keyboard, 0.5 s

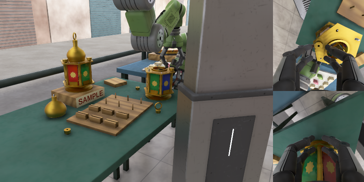R 191 380 1151, -31 93 -20, 54 0 -84, 17, tips 19 -17 147, 18 17 147, -18 17 146, -18 -16 146. L 175 252 1089, 2 99 12, -99 1 11, 34, tips 18 25 147, 18 -25 146, -18 -23 146, -18 23 146. Base. Camera 422, 0 34 94, 100 0 0

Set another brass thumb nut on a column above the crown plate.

R> ring 0 -1 1 L> a31 r30 w25 e9 middle 0 -1 0 ring 0 1 0
